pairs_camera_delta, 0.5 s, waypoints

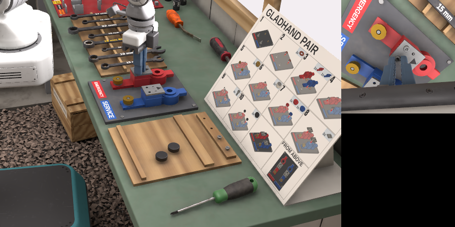R -82 -121 1407, -5 82 57, 43 -49 75, 9. Base. Camera 775, 5 -82 -57

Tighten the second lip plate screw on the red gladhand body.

position x=-6 y=+2 z=-3 rotation rx=-3.7 ry=+57.4 rz=+39.9 grip=-9 | base forward=+0 left=+0 turn_left=+0.0
